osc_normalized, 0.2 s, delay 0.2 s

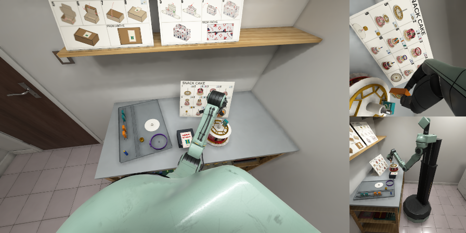R 243 -621 1021, -43 -33 -84, 68 -73 -6, 3, tips 19 40 148, 21 70 150, 8 53 77, -14 51 68. Base. Head -43 52. Camera 85 -52 1611, 45 -42 -79, -68 -73 0

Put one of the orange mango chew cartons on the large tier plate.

[0.001, 0.000, 0.004, 0.003, 0.005, 0.000, 1.00, 0.000, 0.000, 0.000, 0.000, 0.000, 0.000, 0.000, 0.000, 0.000, 0.000, 0.000, 0.000, 0.000, 0.000, 0.000, 0.000, 0.000]
